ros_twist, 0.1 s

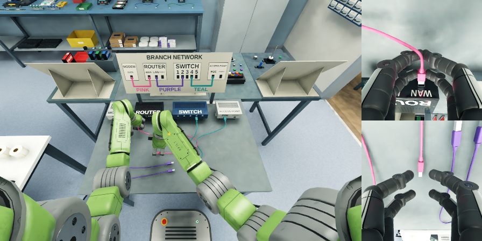R 444 121 69, -1 20 -98, -100 -5 -1, 22, tips 18 -19 146, 18 19 147, -18 19 146, -18 -19 146. L 604 254 46, 29 -1 -96, -1 100 -1, 0, tips 18 6 145, 18 -4 146, -18 -12 146, -18 12 146. Base. Head 0 54. Camera 107 1 788, 59 0 -81, 0 -100 0

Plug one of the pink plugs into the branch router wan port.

right_twist: {linear: {x: 0.000, y: 0.000, z: 0.000}, angular: {x: 0.00, y: 0.00, z: 0.00}}
right_gripper: {position: 0.022}
right_thumb: {thumb_x: 0.000, thumb_y: 0.000, thumb_z: 0.000}
right_index: {index_x: 0.000, index_y: 0.000, index_z: 0.000}
right_middle: {middle_x: 0.000, middle_y: 0.000, middle_z: 0.000}
right_ring: {ring_x: 0.000, ring_y: 0.000, ring_z: 0.000}
left_twist: {linear: {x: 0.020, y: 0.005, z: -0.001}, angular: {x: 0.00, y: 0.00, z: 0.00}}
left_gripper: {position: 0.000}
left_thumb: {thumb_x: 0.000, thumb_y: 0.000, thumb_z: 0.000}
left_index: {index_x: 0.000, index_y: 0.000, index_z: 0.000}
left_middle: {middle_x: 0.000, middle_y: 0.000, middle_z: 0.000}
left_ring: {ring_x: 0.000, ring_y: 0.000, ring_z: 0.000}
cmd_vel: {linear: {x: 0.000, y: 0.000}, angular: {z: 0.00}}
head: {pan: 0.00, tilt: 0.00}
